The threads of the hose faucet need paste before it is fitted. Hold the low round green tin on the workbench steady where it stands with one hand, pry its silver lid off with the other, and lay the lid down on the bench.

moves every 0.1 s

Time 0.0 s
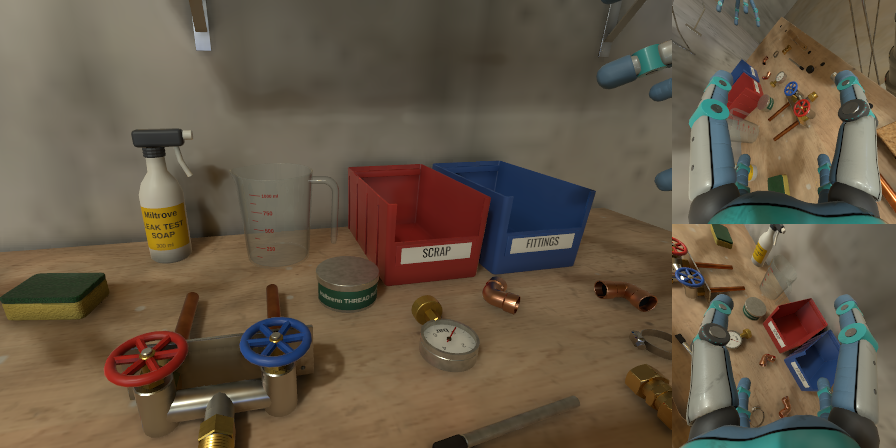C521 R555502321440546565576508565126t500427623i572500623m500572623r428500623e643457244 L425506294587545521523500403126t500573623i573500623m500427623r427500623e369521223

R500499499 L500499499
Li502500499r498500499
Li508500496r492500496
Li514500492r486500492
Li519500488r481500488
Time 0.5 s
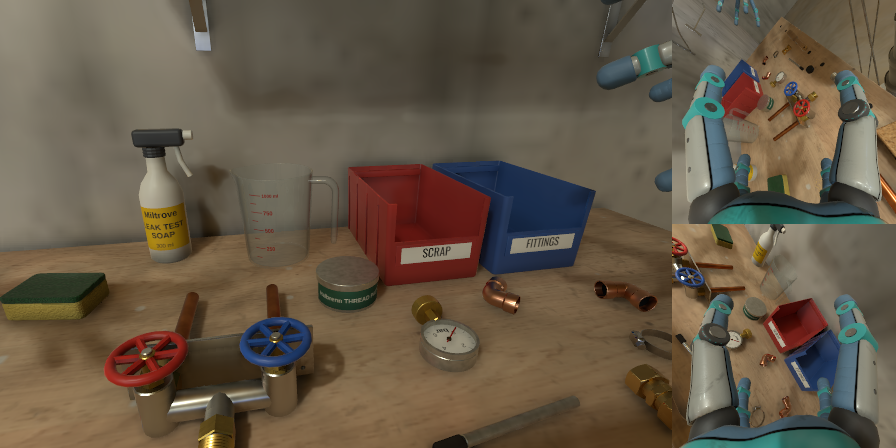C521 R555502321440546565576508565126t500427623i572500623m500572623r428500623e643457244 L425506294587545521523499403126t500573623i582500618m500427623r418500618e369521223

Li516500490r484500490
Li511500492r489500492
hold
hold
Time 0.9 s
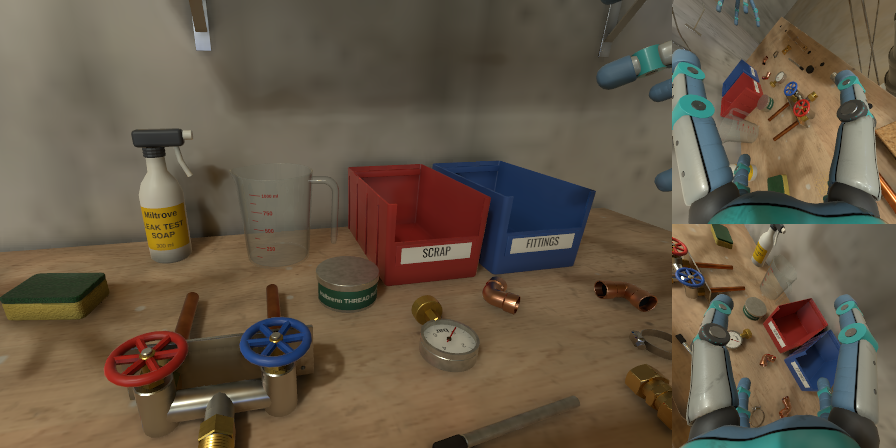C521 R555502321440546565576508565126t500427623i572500623m500572623r428500623e643457244 L425506294587545521523499403126t500573623i595500609m500427623r405500609e369521223

hold
Li501500499r499500499
hold
Re502506500
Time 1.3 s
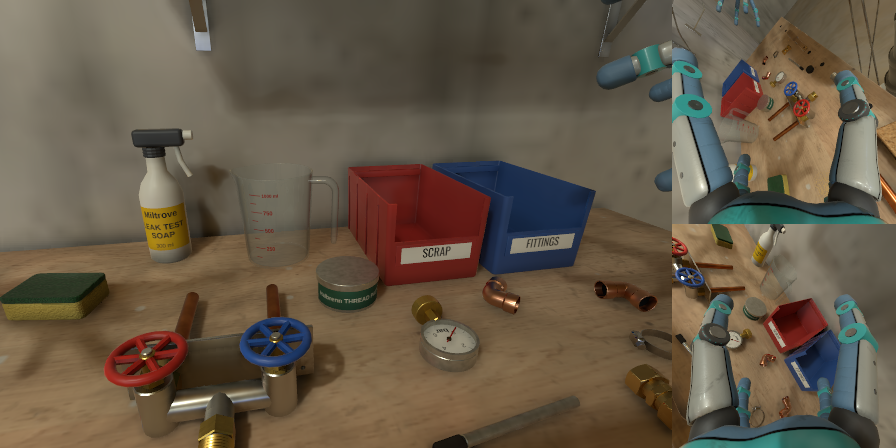C521 R555502321440546565576508565126t500427623i572500623m500572623r428500623e643457244 L425506294587545521523499403126t500573623i596500608m500427623r404500608e369521223

hold
Re503510500
Re504513500
Re504514500
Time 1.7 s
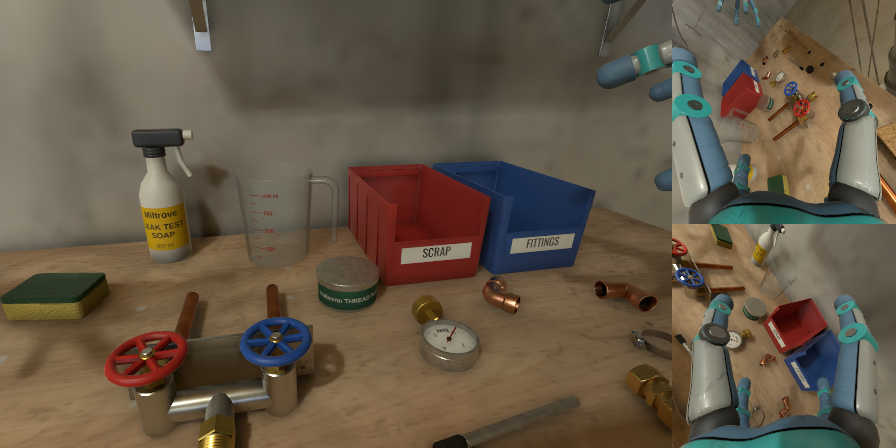C521 R555502321440546565576508565126t500427623i572500623m500572623r428500623e644461244 L425506294587545521523499403126t500573623i596500608m500427623r404500608e369521223

Re503513500
Re504518500
R501498500e504522500
Re504526500
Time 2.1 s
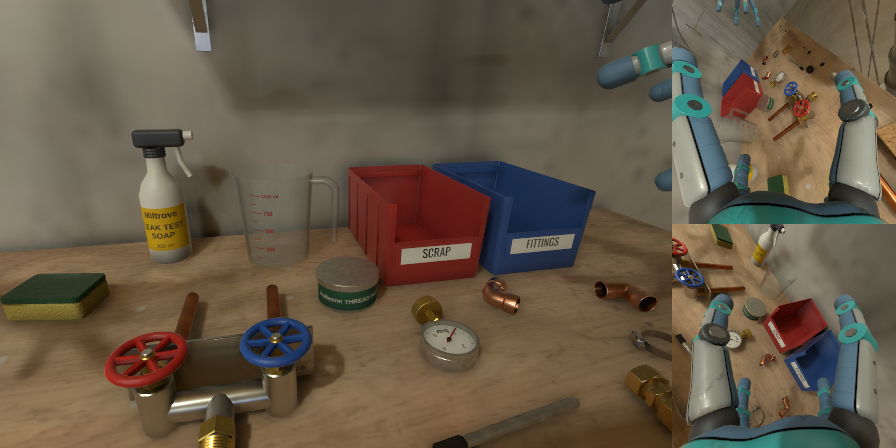C521 R555502321440546565576508565126t500427623i572500623m500572623r428500623e646469244 L425506294587545521523499403126t500573623i596500608m500427623r404500608e369521223

Re504530500
R500499499e502533501
Re501536501
Re499539502
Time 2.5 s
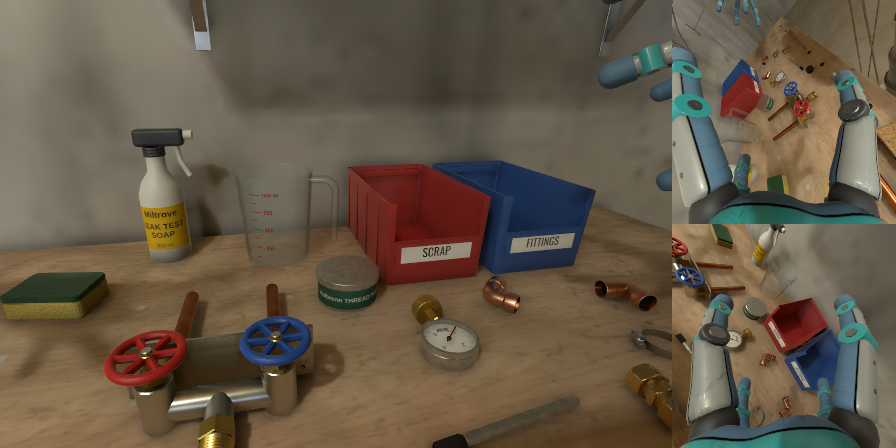C521 R555502321440546565576508565126t500427623i572500623m500572623r428500623e647482244 L425505294587545521523499403126t500573623i596500608m500427623r404500608e369520223

Re495540504
Re493541504
Re490541505
Rt500502500i498500500m500498500r502500500e488538506 L501499500t500497500m500503500
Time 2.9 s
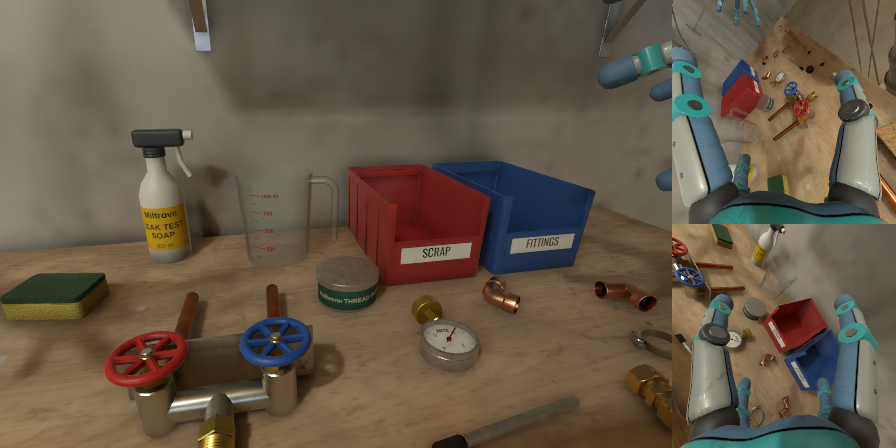C521 R555502321439546565576508565126t500427623i572500623m500572623r428500623e644500246 L425506294587545521523499403126t500573623i596500608m500427623r404500608e369521223

R492502502502498493500t500511500i489500500m500489500r511500500e489520517 L504499506497496500500t500489500m500511500
R481506506506494485500t500512500i488500500m500488500r512500500 L509500514493490501500t500488500m500512500
R471509510509490478500t500510499i489500499m500489499r511500499e487487545 L513502522489485502500t500489500m500511500
R465512513511488473500t500506502i488500502m500488502r512500502e475498556 L516504527486481502500t500493500m500511500
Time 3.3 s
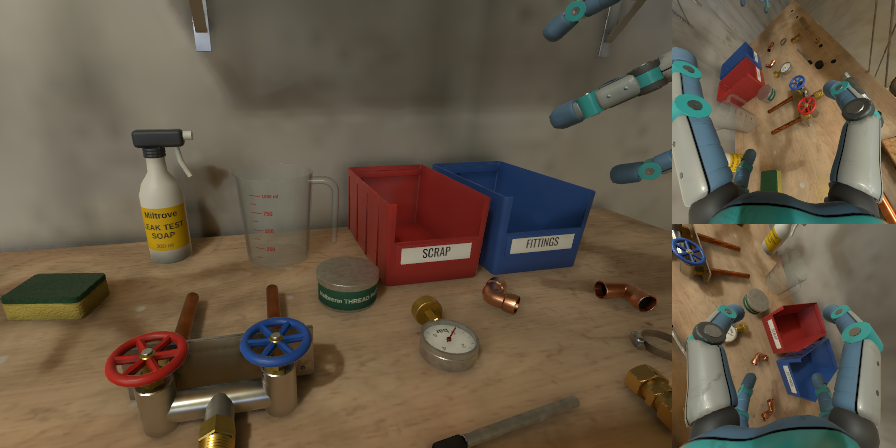C521 R546506324445554564567483572105t500440623i559500623m500559623r441500623e639502259 L430507302582549529539488409105t500559623i596500608m500441623r404500608e369519226

R461513513511485469500t500498500i498500500m500498500r502500500e466501561 L517506530485478501500t500494500m500511500
R459514512510483469500t500498500e460496558 L517507530485477500500t500495500m500511500
R459515511510481468500t500500499e457493553 L518509530486477499500t500495500m500511500
R460516511509480469500t500505500i493500500m500493500r507500500 L518511530487477498500t500494500m500511500
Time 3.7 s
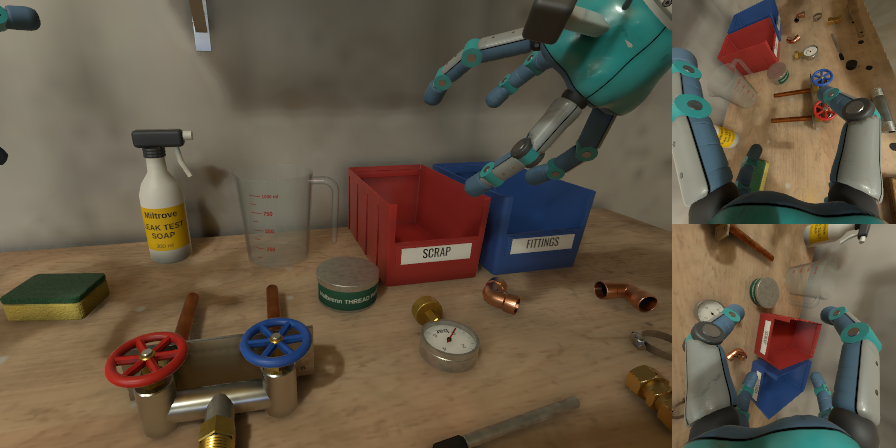C521 R529513329457567560530448580104t500440624i558500624m500558624r442500624e622502284 L437511315570557543566470431086t500553624i596500608m500453623r404500608e371516234

R461518510507479470500t500526499i464500495m500464495r536500495 L517512529488476497500t500492500m500512500
R461521510506478470500t500501499i502500499m500502499r498500499 L517512529488475496500t500492500m500512500
R463524510505477470500t500495499 L517513528489475496500t500492500m500512500
R466526510503476471500i520500500m500520500r480500500 L518514528490474495500t500493500m500513500
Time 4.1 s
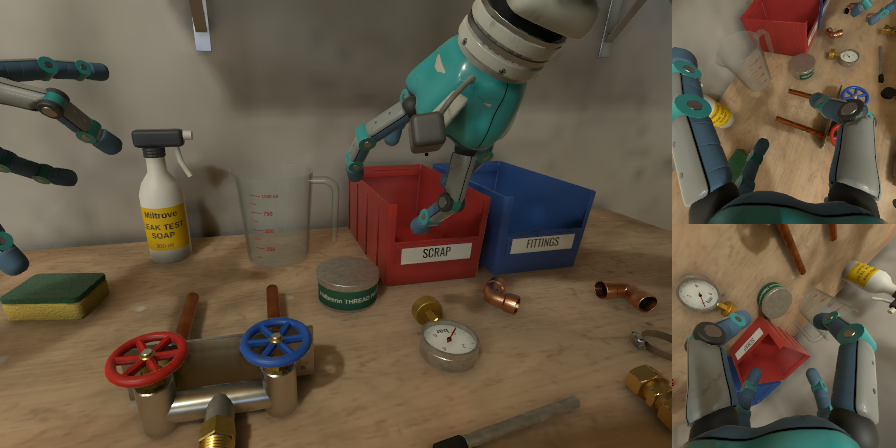C521 R515522333469577555484438577088t500447624i549500624m500549624r451500624e602498299 L443517327557561554582458461066t500544624i596500608m500465624r404500608e377516244

R471529512502476472500 L518515528491474494500t500489500m500513500e527513521
R476532516501475472500 L517516528492474494500t500488500m500513500e531514520
R483533521500474473500 L517517527493474494500t500487499m500513499e532514518
R489531526498473474500 L517517526495474493500t500487499m500507499
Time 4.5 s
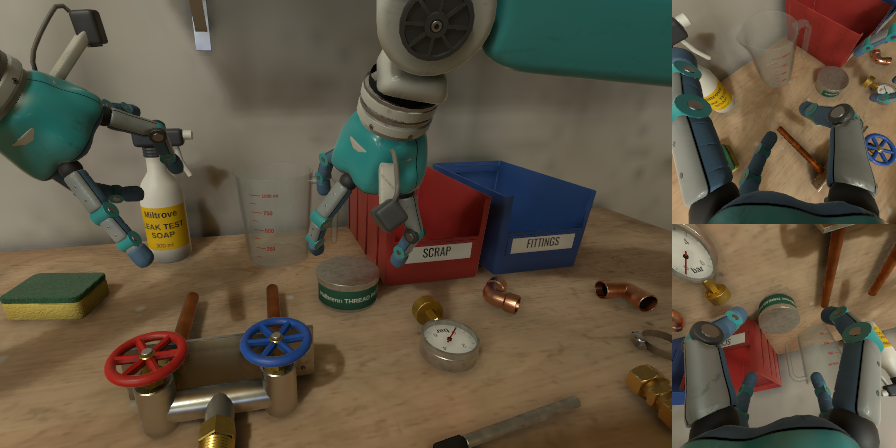C521 R505538342486587547429458557102t500442623i558500623m500558623r442500623e585494306 L451525341538564567584447504034t500529623i596500608m500481624r404500608e390521252

R493528527497474476500 L518518525496474492500t500487500m500506500
R494521527497477480500 L518519525496474491500t500488500m500504500
R496516523497481484500 L518521524497474491500t500496500m500504499
R497512519497484487500 L519522522499474491500t500487493i498500502m500523487r502500502e535507510
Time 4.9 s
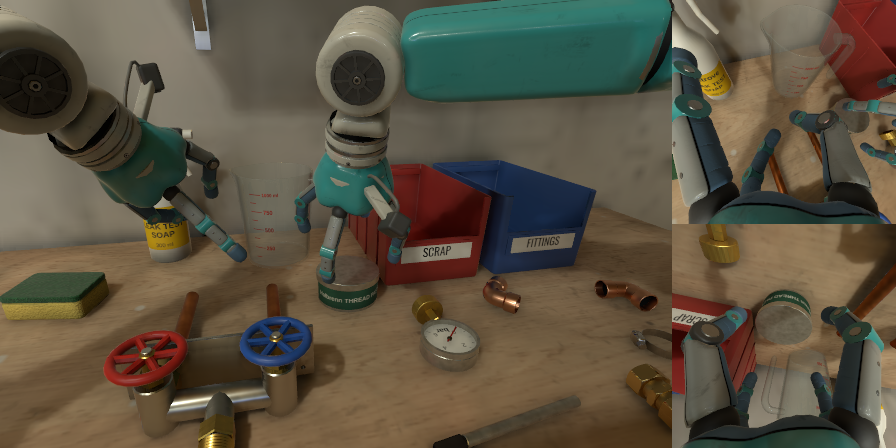C521 R503548353498592539407484532102t500442623i558500623m500558623r442500623e573491308 L458535353519564574569437537017t500517623i596500608m500487623r404500608e407527258

R498508514498488491500 L517519516500478492500t500496500i501500500m500501500r499500500e520496511
R498504509499492494500 L513515510501484494500t500486493i498500502m500517489r502500502e504485513
R499501504499495497500 L507509505501490496500t500505503i499500500m500490505r501500500e497485510
Lt500504502i500500499r500500499e497492505
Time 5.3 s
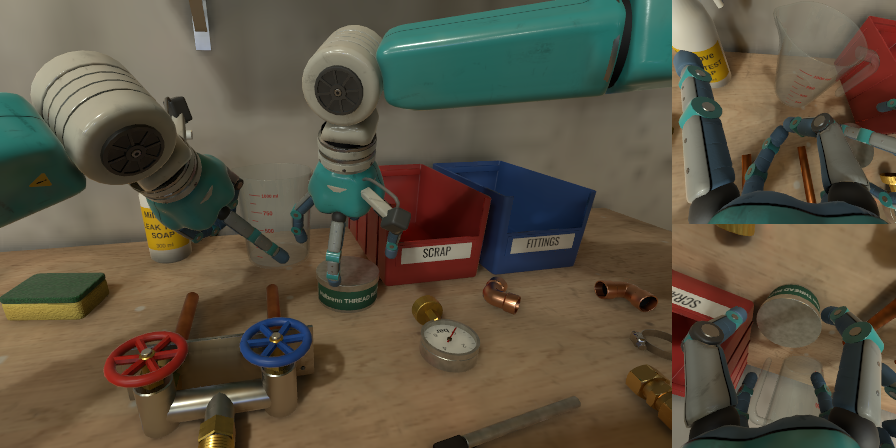C521 R502550357501593537403492521102t500442623i558500623m500558623r442500623e567491308 L463541357508562578554432549002t500511621i593500611m500495619r407500611e411523263

R501499499500500500500 Lt500505504i503500497r497500497
Li503500497r497500497
hold
Li503500497r497500497
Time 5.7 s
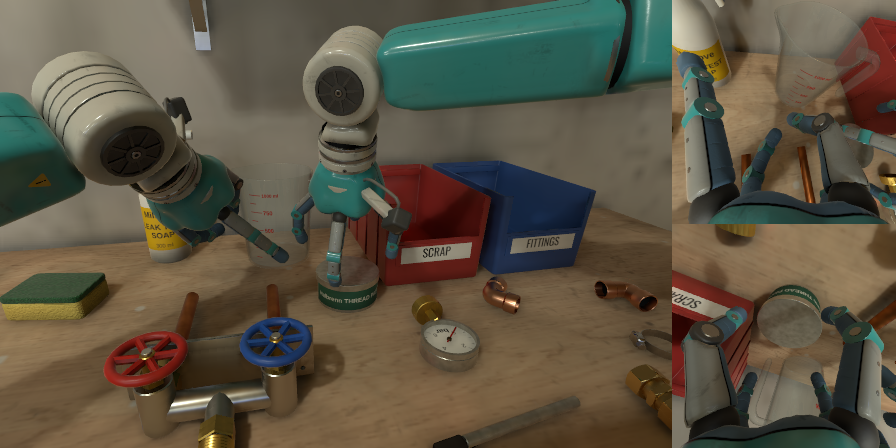C521 R502550357501593537403492522102t500442623i558500623m500558623r442500623e567491308 L463541357508562578554432549013t500514624i593500612m500487623r407500612e411522263

R500498499
R500497499 L500497498i503500497r497500497
hold
hold
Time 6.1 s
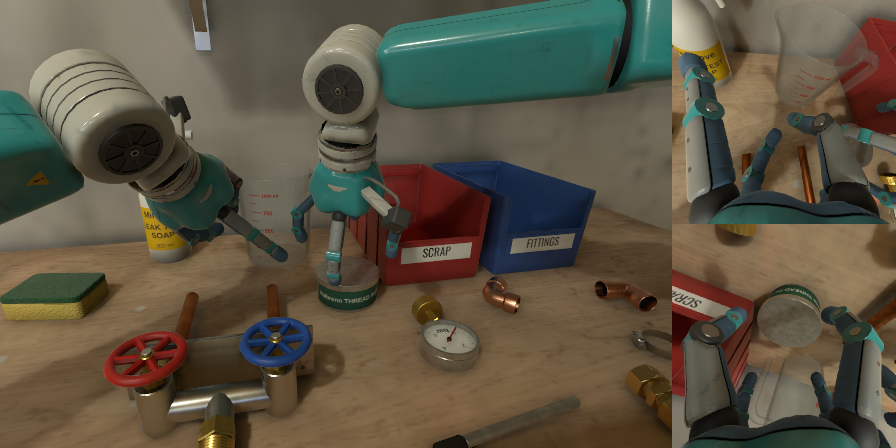C521 R502550357501593537403492522102t500442623i558500623m500558623r442500623e567491308 L462540357508562578554432549013t500514624i592500612m500487623r408500612e410522263

Li506500495r494500495
L501498499
R500499498t500504500i498500500m500498500r502500500 L501500499i503500497r497500497
R501500497498500499500t500512500i485500501m500485501r515500501 L502507499i502500498r498500498e499499500
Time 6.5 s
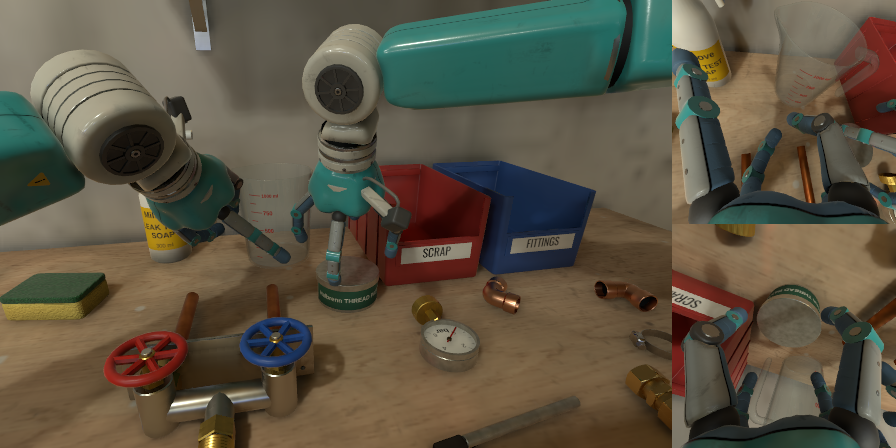C521 R502550356501593537403492522099t500444623i557500623m500557623r443500623e567491308 L463541357508562578554432549013t500514624i595500610m500487623r405500610e410522263

R501505497497501498500t500504500i496500500m500496500r504500500 L504515500e498497502
R500515499496501498500t500498500i501500500m500501500r499500500 L507521502i502500498r498500498e500494505
R501523501496500498500t500495500i505500500m500505500r495500500 L510524503i503500497r497500497e503492507
R502521502496500498500i503500500m500503500r497500500 L511521504e506491508
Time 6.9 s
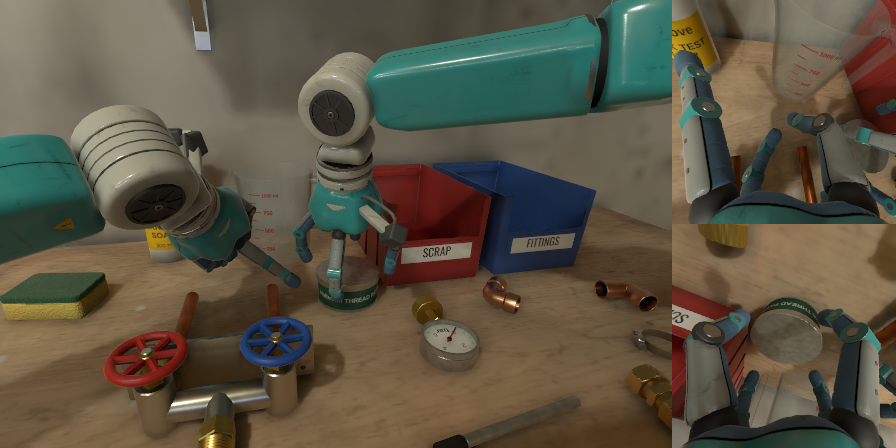C521 R503558357504595531403497523095t500445623i554500624m500554624r446500624e564494307 L466550358508562578554432549013t500514624i594500610m500487623r406500610e411520265

R501517500497500498500t500504500i494500500m500494500r506500500 L511517503e507492507
R500512500t500513500i489500500m500489500r511500500 L510513502e508494506
R500507500499500499500t500513500m500489500r511500500 L507510502e507496505
R501502500i489500500m500489500r511500500 L505506502e505497504
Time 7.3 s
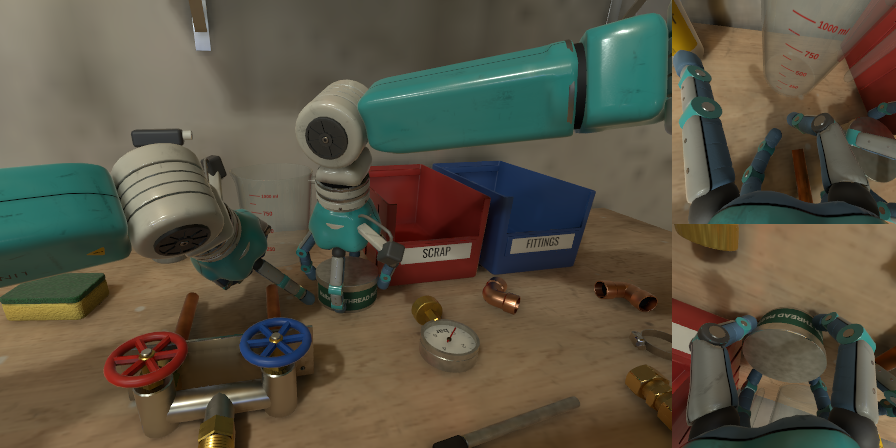C521 R503563357506596528403499523078t500454623i547500624m500546624r452500624e561496306 L470556360508562578554432549013t500514624i594500610m500487623r406500610e413517268

R500500499t500496500i497500500m500497500r503500500 L503503501
R499500499t500507499i480500497m500481497r520500497
Rt500520496i466500490m500467490r535500490 L501499499
R500500499t500527493i459500485m500462486r543500485
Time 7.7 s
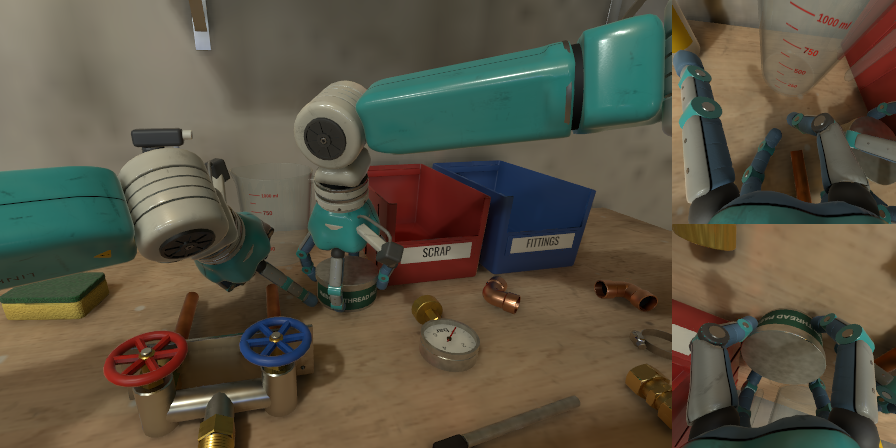C521 R503563357506596528403500523073t500455623i544500623m500542623r453500623e561496306 L470557360508562578554432549013t500514624i594500610m500487623r406500610e414517268

R501500499t500525494i460500486
Ri462500487m500464487
Rt500521495r543500485
R501500499
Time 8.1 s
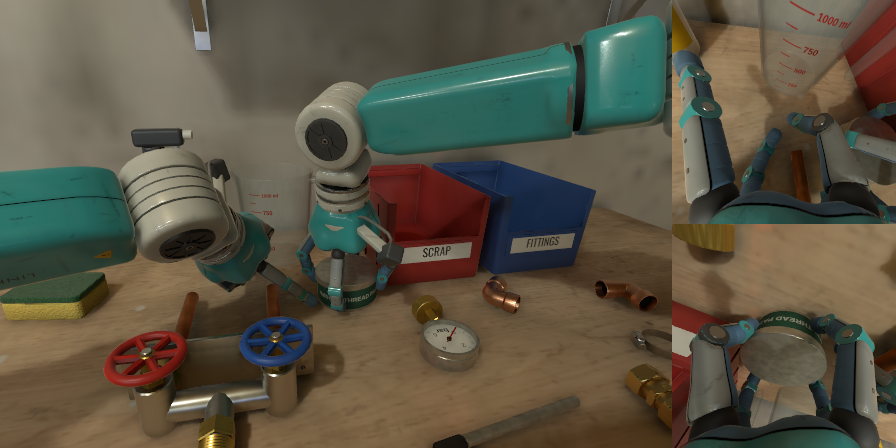C521 R503563357506596528403499523071t500457622i543500622m500542623r453500623e561497306 L470557360508562578554432549013t500514624i594500610m500487623r406500610e415517268

R501502499
R501503499
hold
R500503499
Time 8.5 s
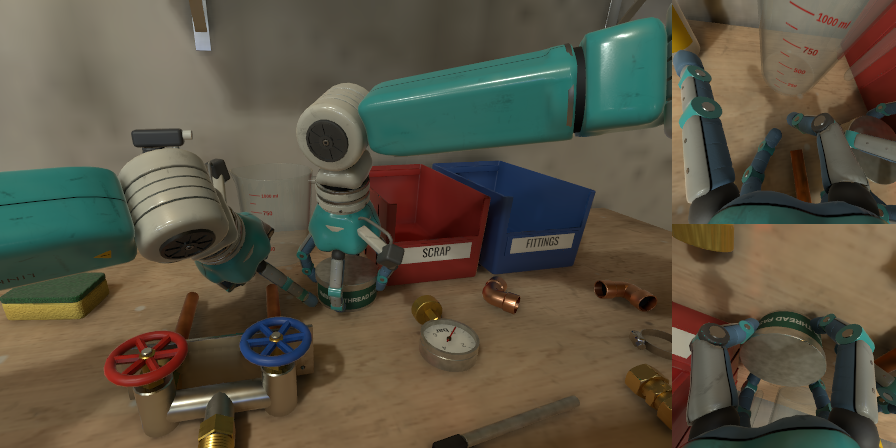C521 R502563357505596528403498523071t500457622i543500622m500542623r453500623e561497306 L470557360508562578554432549013t500514624i594500610m500487623r406500610e414517268

Rm499464487r543499485
Rm498464487
Rm498464487r542499485 L501499500
Rm498464487r543499485 L503499501
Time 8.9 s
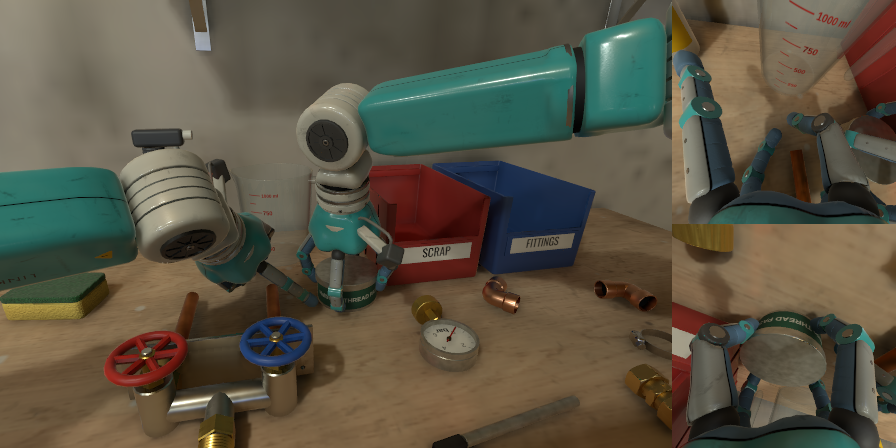C521 R502563357505596528403498523071t500457622i543500622m500542623r453500623e561497306 L471557360508562578554432549013t500514624i594500610m500487623r406500610e415517268

Rm498464487r543499485 L504499502
Rm498464487r543499485 L505498503
Rm498464487r543499485 L505498503
Ri463499487m497464487r542499485 L505498502
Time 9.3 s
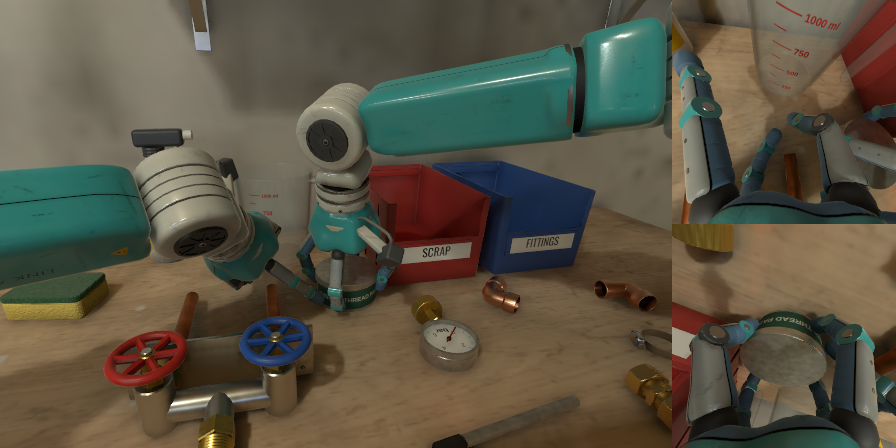C521 R502563357505596528403498523071t500457622i543500622m500542623r453500623e561497306 L472557361508562578554432549013t500514624i594500610m500487623r406500610e417517269

Ri463499487m497464487r542499485 L505499502
Ri463499488m497464487r543499485 L505499503e506495504
Ri463499488m497464487r542499485 L505499503r498500499e505492505
R500499500500500500500i463499488m497464487r542499486 L500499499r498500498e500502499
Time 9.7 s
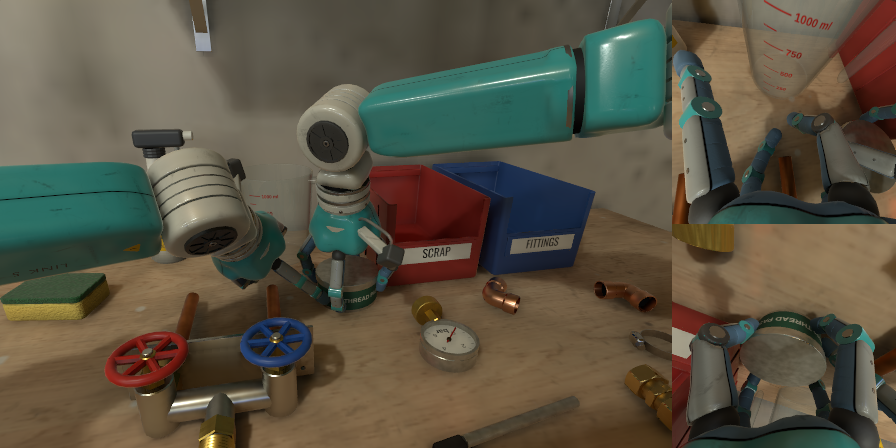C521 R503564357505596528403498523071t500457622i543500622m500542623r453500623e561497306 L474557362508562578555432549013t500514624i594500610m500487623r405500610e419515271

Ri463499488m497464487r542499486
Ri463499488m496464487r543499484 Lr498500498
R500499499i463499488m496464487r543499484 Lr499500499
Ri463499488m496464487r543499484
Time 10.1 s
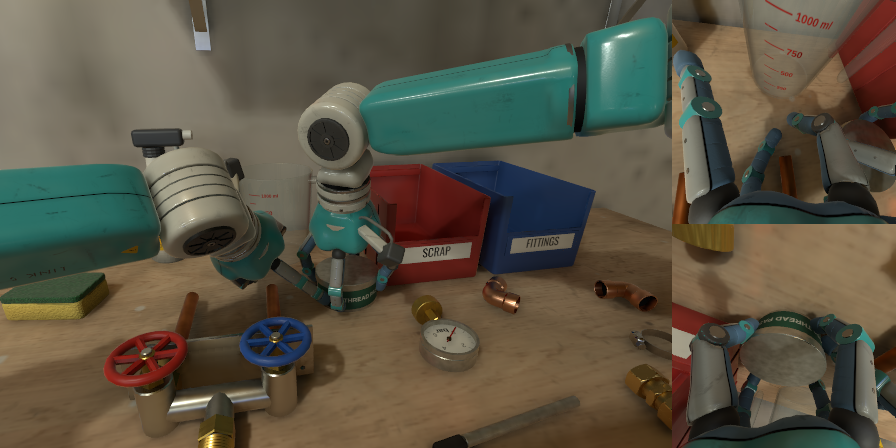C521 R503563357505596527403498523071t500457622i543500622m500542623r453500623e561497306 L474557362508562578555432549013t500514624i594500610m500487623r403500608e419516270

Ri463499488m496464487r542499485
Ri463499488m496464487r542499485 L500498500
Ri463499488m496464487r542499485 L501494500
Ri463499488m496464487r542499485 L502491501e499491505
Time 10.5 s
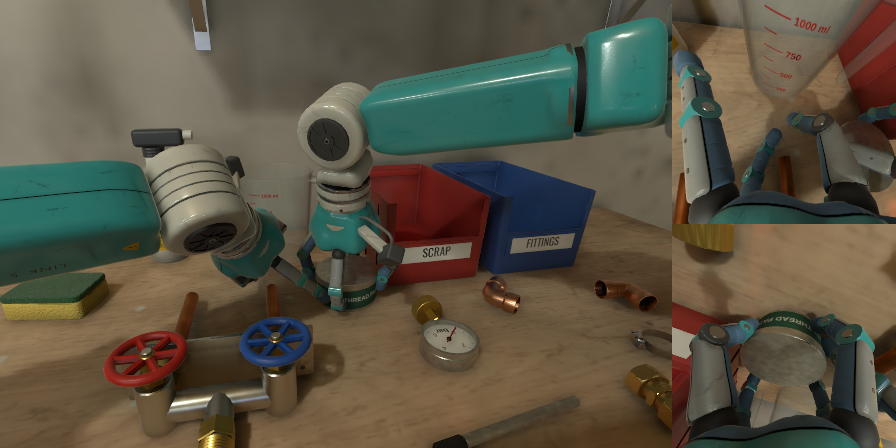C521 R503563357505596528403498523071t500457622i543500622m500542623r453500623e561497306 L474556362508562578554432549013t500514624i594500610m500487623r403500608e419516270

Ri463499488m496464487r542499485 L502489501r501500501e499488507
R500500499i463499488m496464487r542499485 L503488501e500489506
Ri463499488m495464487r542499485 L504489501
R500501498i464499488m495464487r542499485 L504488501
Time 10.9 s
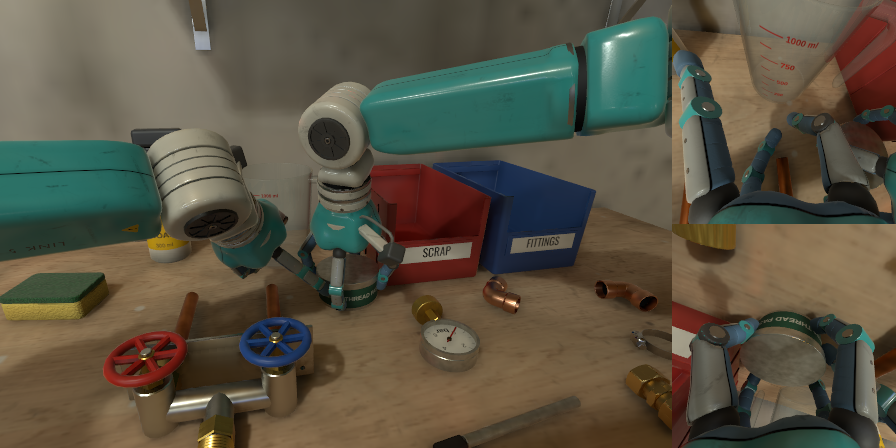C521 R503563357505596528403498523071t500457622i543500622m500542623r453500623e561497306 L475554362507563578556433549013t500514624i594500610m500487623r403500608e418512272

Ri464499489m495464487r542499486 L504489501
Ri464499489m495464487r542499486
R498502497i464498489m495464488r542499486 Lr502500502
Ri464498489m495464488r542499486
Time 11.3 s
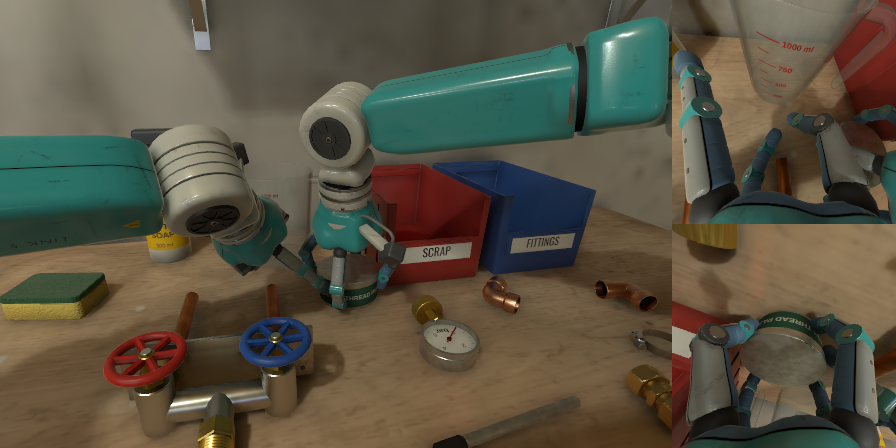C521 R503563358505596527403498523071t500457622i543500622m500542623r453500623e561497306 L475553363507562578557434548013t500514624i594500610m500487623r403500608e418511272

Ri464498489m495465488r542498486 L503492500
Rt500522495i464498489m495465487r542498485 L504489501r501500501
Ri465498489m495465487r542498485 L505487502
R499502497i465498489m495465488r543498483 L504490501
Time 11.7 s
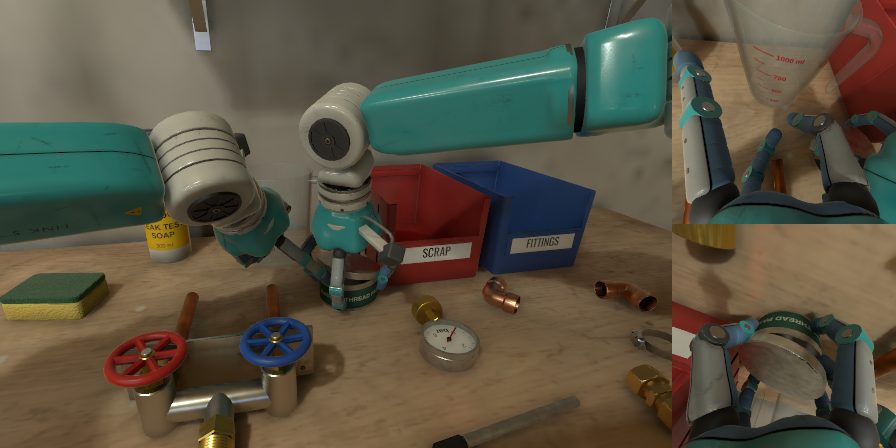C521 R503563357505596528403498523070t500457622i542500622m500541622r454500623e561497306 L476550363508562578556432548013t500514624i594500610m500487623r403500608e418510273

Ri465498489m495466488r543498483 L502497500r501500500
Ri465498489m495466488r542498484
Ri465498489m494466488r541498485
Ri466498490m494466488r541498485 L500499499
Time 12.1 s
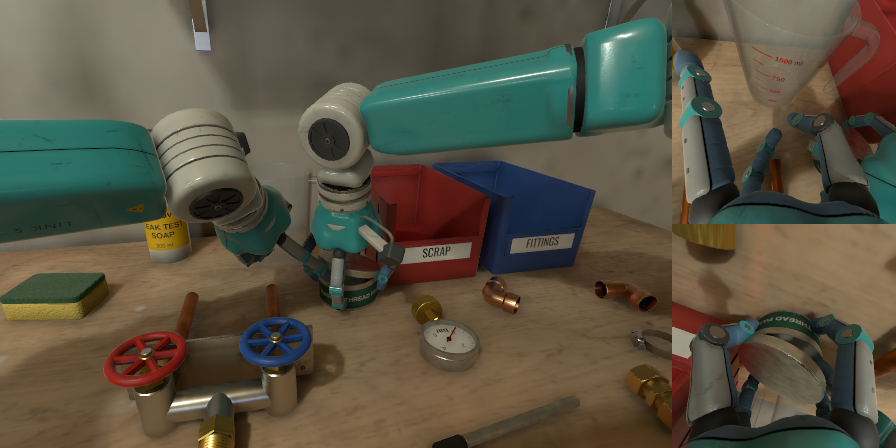C521 R503563357505596527403498523070t500458622i542500622m500541622r455500623e561497306 L476550363508562578555432549013t500514624i594500610m500487623r406500610e419510273

Ri466498490m494466488r542498484 L496501497
Ri466498490m494466488r542498484 L492504495
R499498497i466498490m494466488r542498484 L492509495r496500497
R499495497t500517497i473498494m497473493r533498491 L495513496
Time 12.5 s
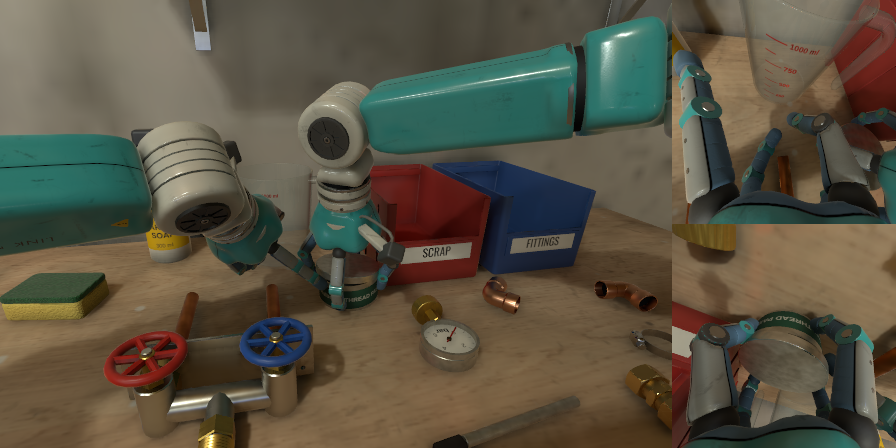C521 R503563357505596527403498523070t500458622i542500623m500541622r455500623e561497306 L474552362508562578554432549013t500514624i594500610m500487623r407500611e416512272

R499495498t500506500i491499499m498491499r512499499 L498514498r496500496
R500495499t500499500i500500499m500501500r499500500 L500510499r499500498
R500491498497500500500t500498500i502500500m500502500r498500500
R499487496493500501500t500497500i503500500m500502500r497500500
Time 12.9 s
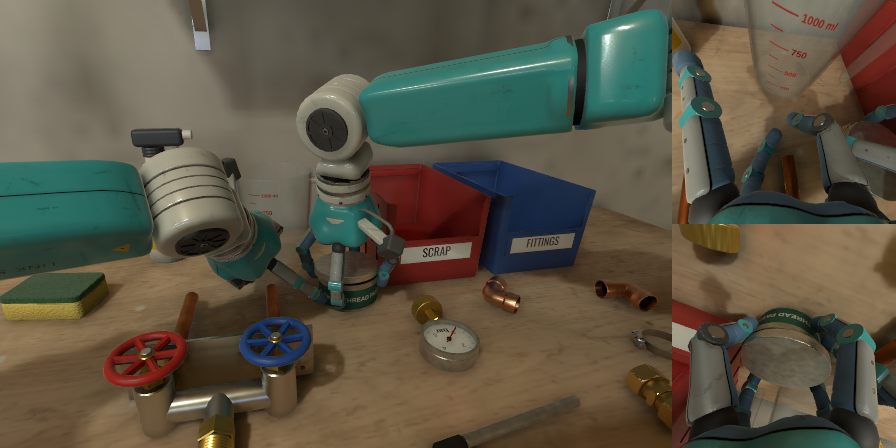C521 R502561356505597524403499523075t500455623i544500623m500543623r453500623e561496306 L473557362508562578554432549013t500514624i594500610m500487623r404500608e417514270

R498489494491500502500t500496500i504500500m500503500r496500500 L501499499r500500501
R499494493491500502500t500490500i509500500m500511500r491500500 Lr499500500
R500497495t500492500r494500500
R500498498498500500500 L500498499
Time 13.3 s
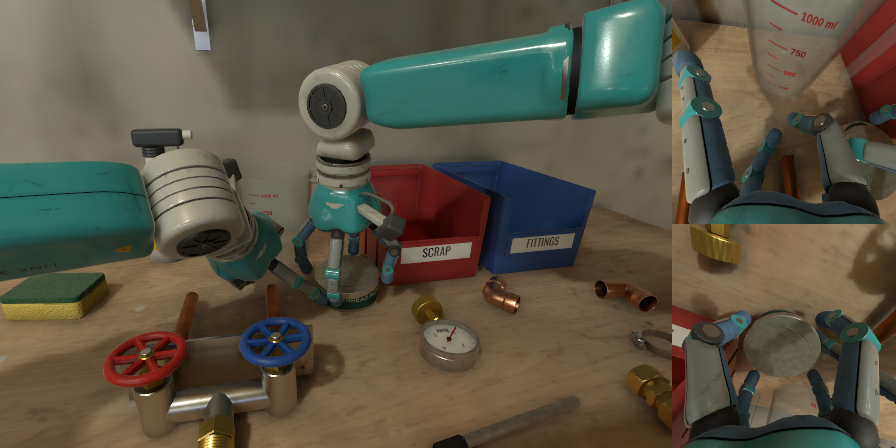C521 R502559354503599515403499523092t500446623i552500623m500552623r447500623e560495307 L473557362508562578554432549013t500514624i594500610m500487623r404500609e417514270

R500498499m500503500
hold
hold
R501498501498500501500
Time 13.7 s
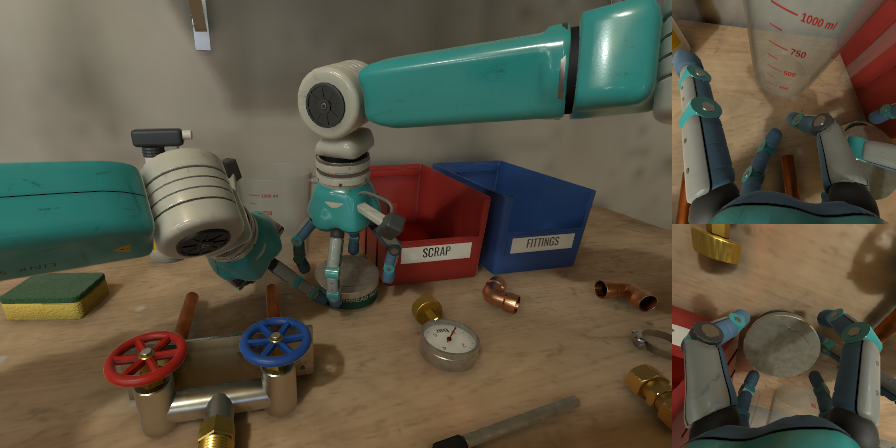C521 R502559354503599514403500523095t500446623i554500623m500554623r446500623e560495307 L473557362508562578554432549013t500514624i594500610m500487623r405500610e417514270

R502498502497500502500t500506500i495500500m500495500r504500500
R502498501497500501500t500514500i487500500m500487500r512500500
hold
Ri488500500m500488500r512500500
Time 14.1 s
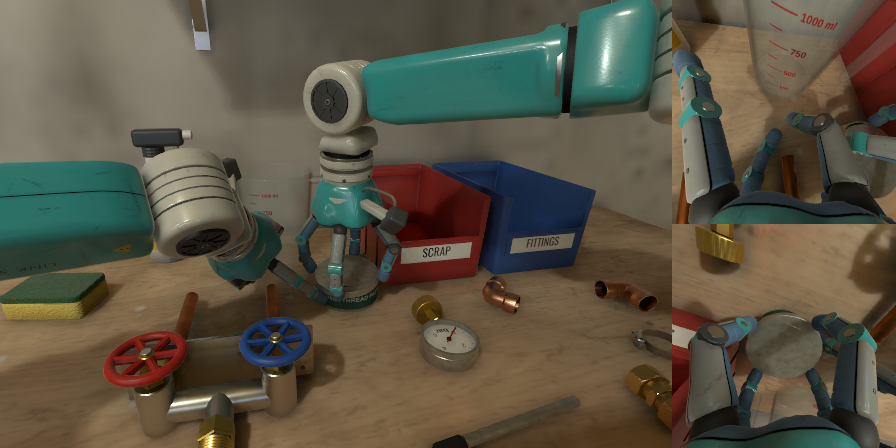C521 R502559355502599510403499523079t500454623i546500623m500547623r453500623e559495307 L473557362508562578554432549013t500514624i594500610m500487623r405500610e417514271

Rt500496500i497500500m500496500r503500500
Rt500501500i492500499m500491499r508500499
Rt500505499i486500498m500486498r514500498
Ri485500498m500485498r515500498
Rt500506500
R501497499 L501499500
R501494499t500504500i489500499m500489499r511500499 L502499500
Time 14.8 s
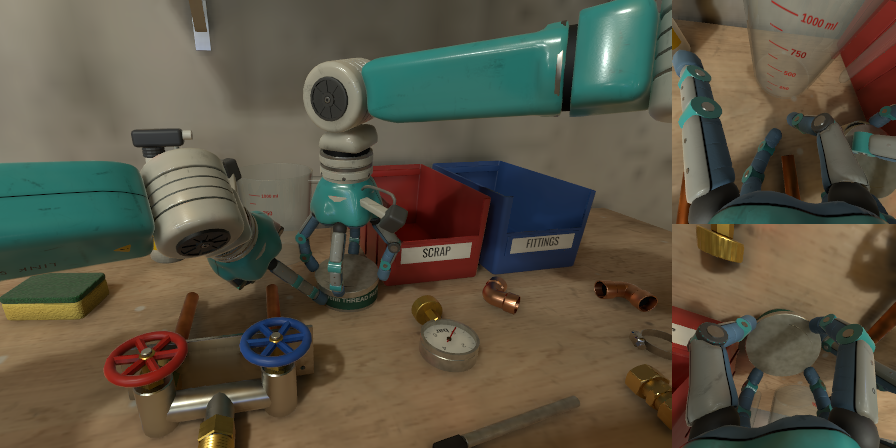C521 R502558355502599511403499523077t500453623i543500622m500544623r454500623e559494307 L473557362508562578554432549013t500514624i594500610m500487623r405500610e417514271

R501490498t500502500i496500500m500498500r508500499 L502498500
R500483498499500500500t500504500i494500500m500496500r509500499
R499478496t500505500i492499499m500495500r511499499
R499478496499500501500t500506500i490499499m500493500r512499499
